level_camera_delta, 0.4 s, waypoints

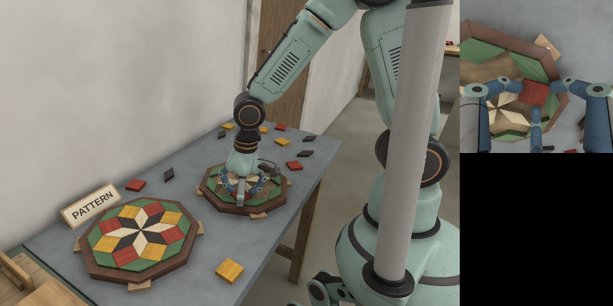R 47 497 641, -2 100 -1, -91 -3 -41, 47, tips 0 -32 134, 28 15 133, -27 15 133. Base. Camera 525, 2 49 87, 100 -3 0

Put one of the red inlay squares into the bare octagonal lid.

R500500500500500500504t500498503i502501503m498501501 B500500500
